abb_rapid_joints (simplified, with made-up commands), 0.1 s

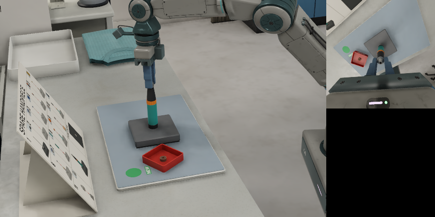R joints -17 36 -42 70 24 82 172, 633 -66 189, -1 1 -100, -24 -97 -1, 21. Torso joints 407. Base. Camera 530 1363 852, 4 -88 -47, -100 -2 -5
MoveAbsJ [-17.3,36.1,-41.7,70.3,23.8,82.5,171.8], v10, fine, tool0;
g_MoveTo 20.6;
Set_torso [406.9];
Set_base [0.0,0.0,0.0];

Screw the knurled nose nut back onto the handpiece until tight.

MoveAbsJ [-22.1,39.1,-51.4,70.6,29.7,84.0,172.4], v400, fine, tool0;
g_MoveTo 0.0;
Set_torso [405.5];
